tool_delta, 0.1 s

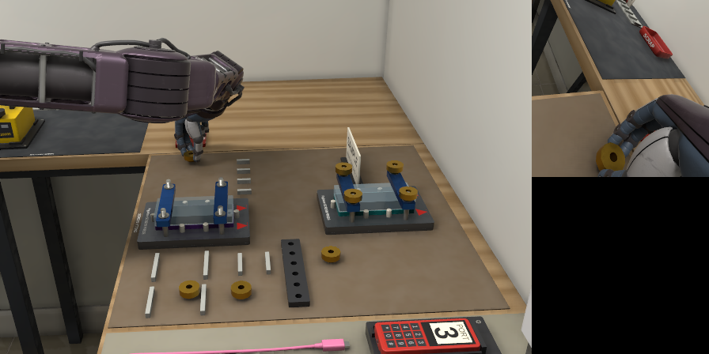R -149 515 1048, 0 100 0, -58 0 82, 20, tips 13 22 104, 20 56 106, 5 54 105, -8 34 53, -17 33 47. Base. Camera 537, -1 48 88, 100 2 0

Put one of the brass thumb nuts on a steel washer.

R510489478500500499485t501508498i499493498m500497499r500500498l501501499 B500500500
